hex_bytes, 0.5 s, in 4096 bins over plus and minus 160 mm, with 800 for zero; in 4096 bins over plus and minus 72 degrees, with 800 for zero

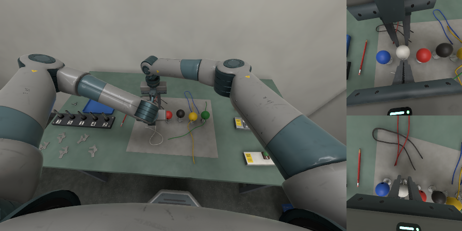R -98 589 502, 0 100 -7, 100 0 2, 24. L -97 589 418, -1 87 50, 100 0 3, 3. Base. Camera 647, 0 80 60, 100 0 0

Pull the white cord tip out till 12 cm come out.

7FD81E7FB800800800D06800800800800800800FFF800800800
